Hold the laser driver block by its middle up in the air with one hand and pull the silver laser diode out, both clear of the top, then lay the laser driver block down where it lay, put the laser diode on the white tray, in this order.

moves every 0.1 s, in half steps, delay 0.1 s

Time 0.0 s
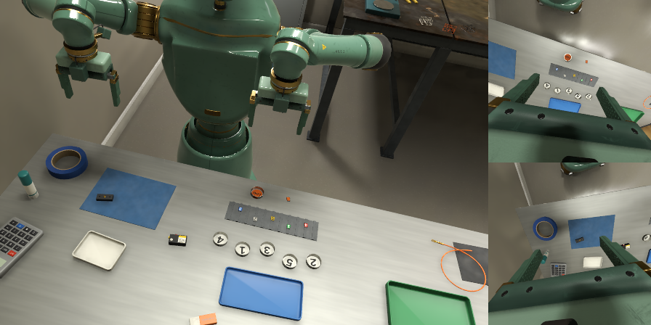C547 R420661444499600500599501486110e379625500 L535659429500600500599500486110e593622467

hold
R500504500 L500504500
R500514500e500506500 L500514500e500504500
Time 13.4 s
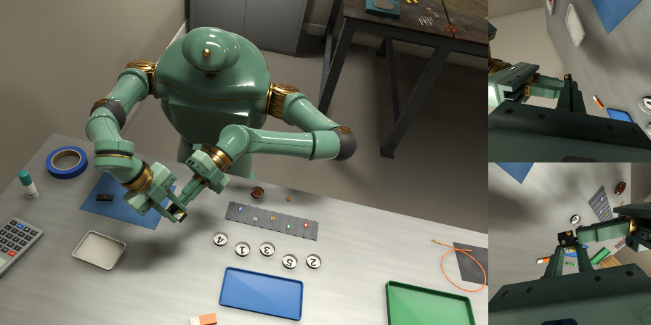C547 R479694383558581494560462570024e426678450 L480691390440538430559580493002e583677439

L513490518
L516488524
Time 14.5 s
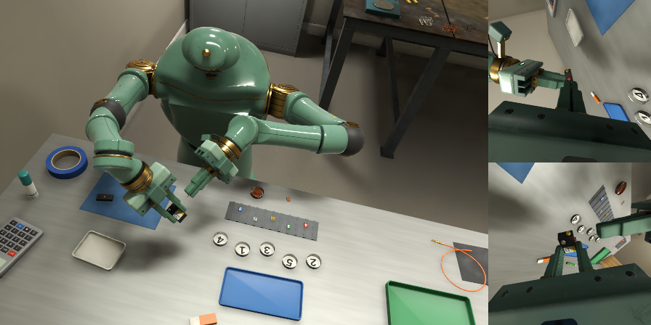C547 R479694383558581493561462570024e426678450 L485688396440539430558581494002e589675442

R500510503493488502500 L511504500521492509500
R502518504490482505500 L513506498524490512500
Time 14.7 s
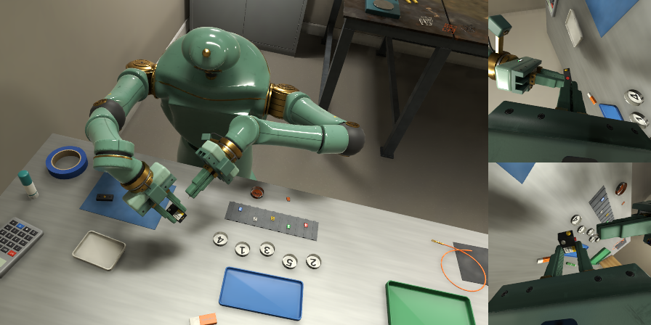C547 R479694383558581493560463571024e425678449 L486689396440541431556583500002e589675442

R502524504489478506500 L516506498529488513500
R502528504485474507500 L516508498531488513500
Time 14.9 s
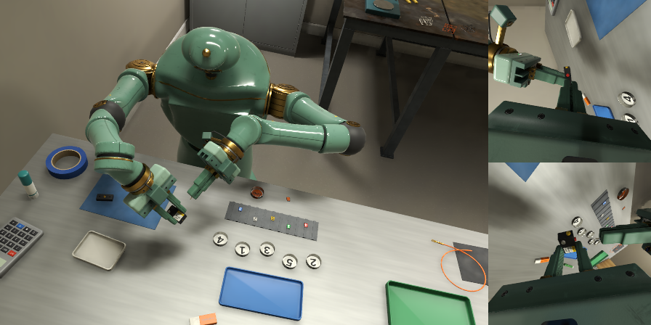C547 R479696383557582494556466576024e425679449 L487690396441545433553584510002e590675443

R502530504483470509500 L514506500530488512500e507492507
R502532504483470509500 L514506500529488513500e507494507
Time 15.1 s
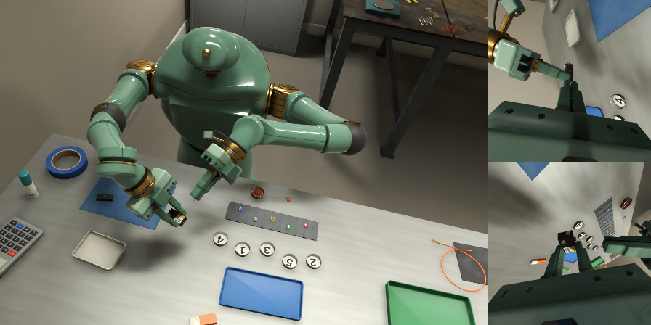C547 R480700383556583496549472583024e425681449 L489691395441550436548585522002e591675443

R503534506483470509500 L514506500530488515500e506496506
R502536504483468509500 L516508498531488513500
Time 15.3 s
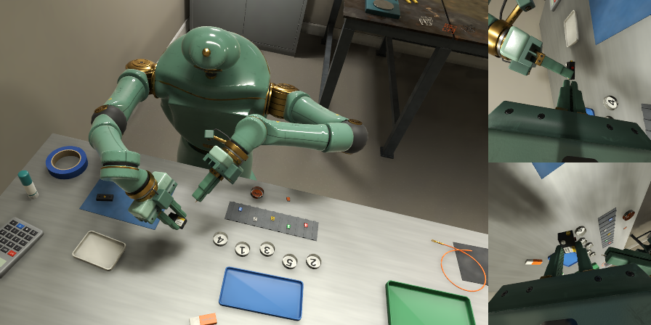C547 R480703384553585497539478589024e426683448 L490691395441553439542584533002e591674444

R502534504483468509500 L516506498530488512500
R504530504485470507500 L514504500529488513500
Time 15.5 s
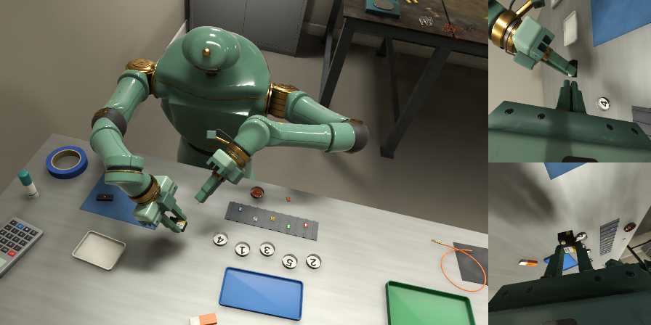C547 R480707384551586498529485595024e426685448 L492693395441558443536582545002e592674445

R503530503485472507500 L513506501529490513500
R502536504486478506500 L511506500527490512500
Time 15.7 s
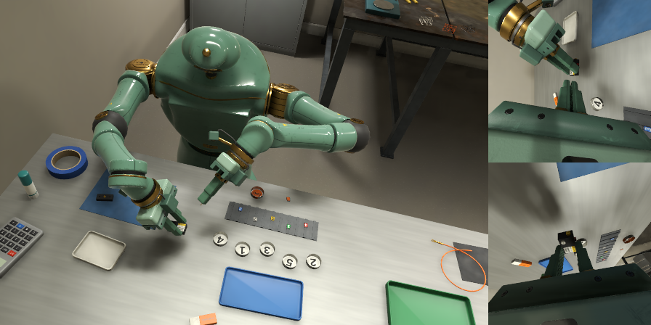C547 R480711384548588499518491598024e426687448 L493693395441561447530578555002e593674445

R500542503490482505500 L511504500523490511500
R500544503494490503500 L510502501520492508500
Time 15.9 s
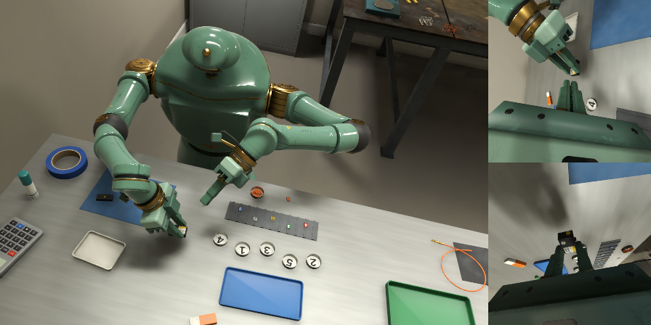C547 R481715384546589498510497599024e425690447 L495694394440563451525573564002e593675445

R501542501497496500500 L508502500517494508500
R499532501 L506502500514494508500
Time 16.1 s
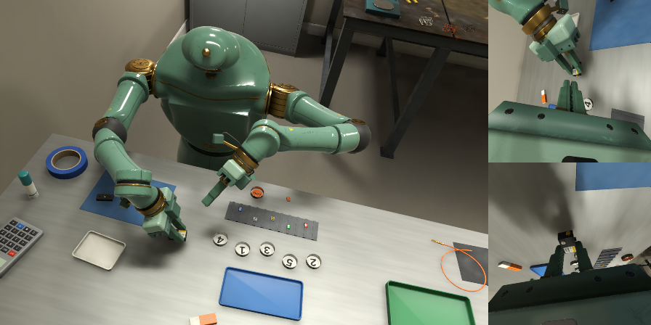C547 R481720385545589499505499600024e425693447 L496695394439565454521568570002e594675445

R499522501500500500500 L504502501511496505500
R500510503
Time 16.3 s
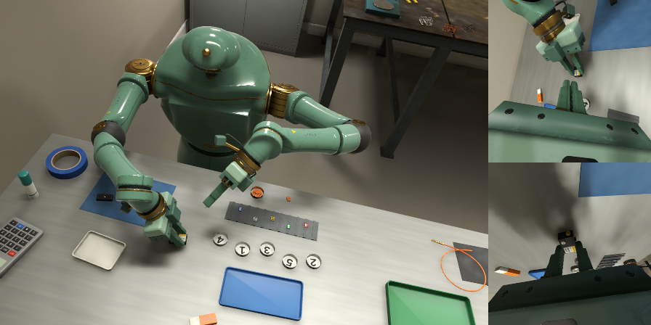C547 R480724385546589498505500600024e423696447 L496695394438566457517565574002e594676445

hold
hold
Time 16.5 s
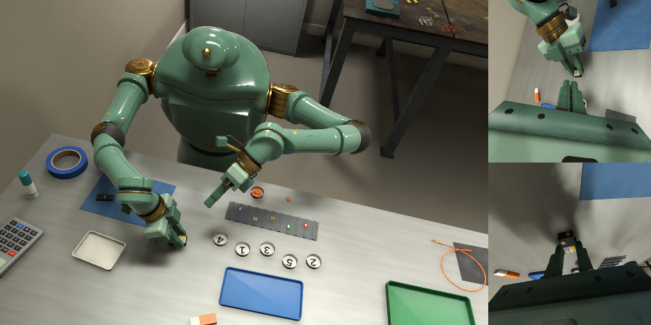C547 R480725385545589498504500600024e423697447 L497695394438566458516563576002e594676445

hold
R500498500
hold
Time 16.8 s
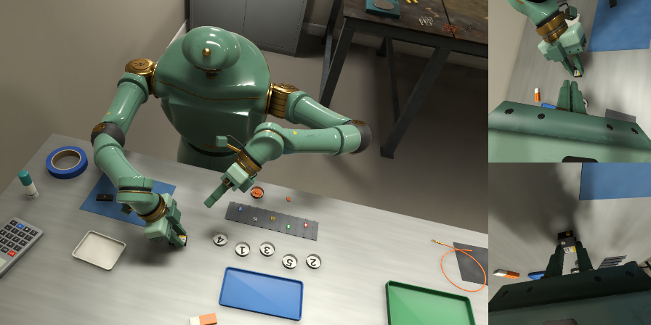C547 R480725385545589498505500600024e423697447 L497695394438566458516563576002e594676445

hold
R500498503
R500498503500500500518
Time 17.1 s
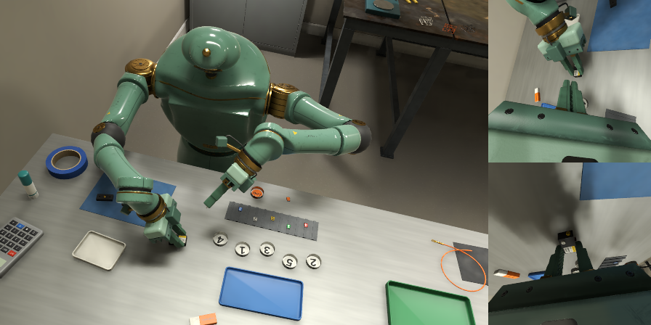C547 R480725385545589498505500600024e423697447 L497695394438566458516563576002e594676445

hold
hold
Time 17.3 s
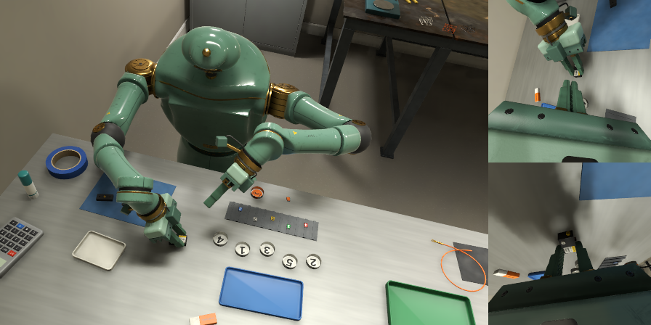C547 R480725385545589498505500600029e423697447 L497695394438566458516563576002e594676445

hold
hold
R499486501
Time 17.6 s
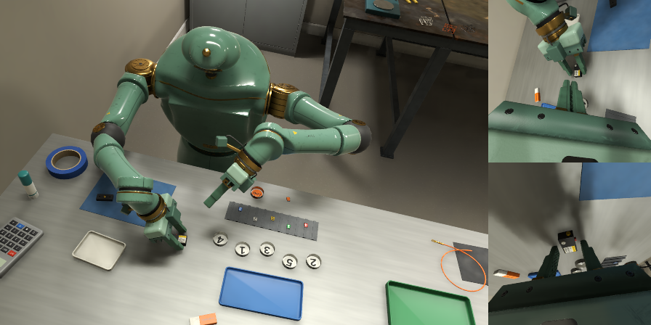C547 R480725385545589498505500600042e423697447 L497695394438566458516563576002e594676445

R497468503
R486452509500502500500 L489500497503498503500
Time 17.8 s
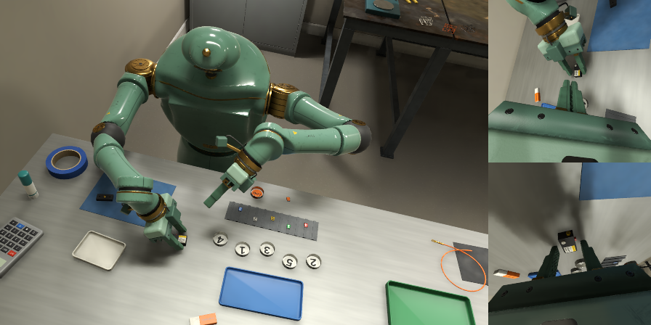C547 R480724385545589498505499600042e423696447 L497695394438566458516563576002e594676445

R468444516501506501500 L472504492507496504500
R440452526503512503500 L452508487513494504500
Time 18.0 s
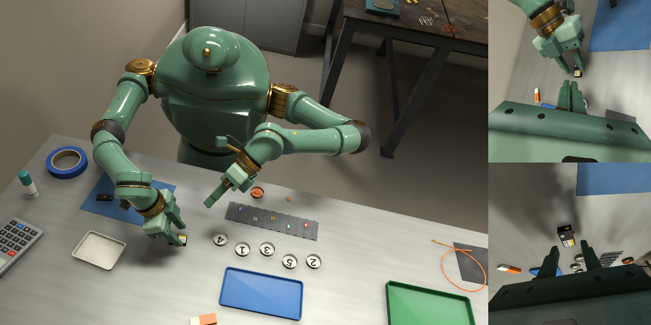C547 R479719385545589498505500600042e423693447 L496695394438566458515562577002e594676445

R419468536504516504500 L439510483516494507500
R405480542506518506500 L426512479519492509500
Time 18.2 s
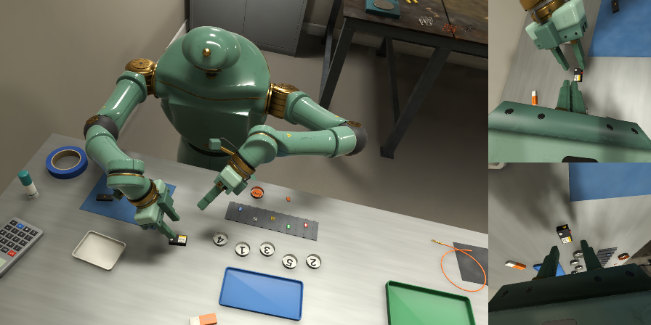C547 R474714388544590497509499600042e417691449 L491696392437567460513559580002e589675442

R401484544507520504500 L414514474522490512500
R399486545507520504500 L407514473524490512500
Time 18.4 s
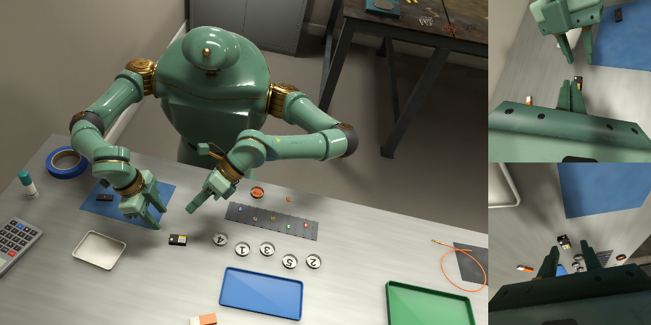C547 R464712392543590495516498599042e406691452 L483698390436568464509553584002e582675439

R399486545506518506500 L405516473524490512500
R402486545506518506500 L405514473524490512500
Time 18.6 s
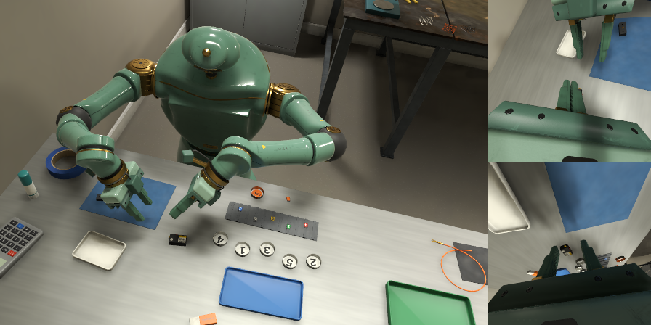C547 R453710397541591494524496597042e397691456 L474700387435569468504545589002e573676436

R408486542507518504500 L405514473522490512500
R418490538506516503500 L406514471522488512500
